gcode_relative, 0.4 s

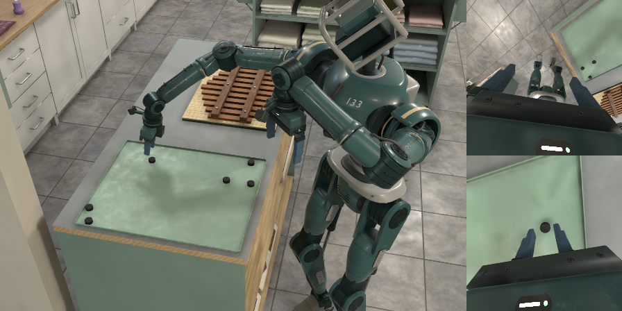R 551 -511 65, 14 -13 -98, -68 -73 0, 37. L 399 123 446, 0 0 -100, 0 -100 0, 110. Base. Camera 1030 1013 1297, -37 -68 -63, -87 49 -1

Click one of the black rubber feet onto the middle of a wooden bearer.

T1 G91 G1 X1.5 Y1.1 Z-6.0
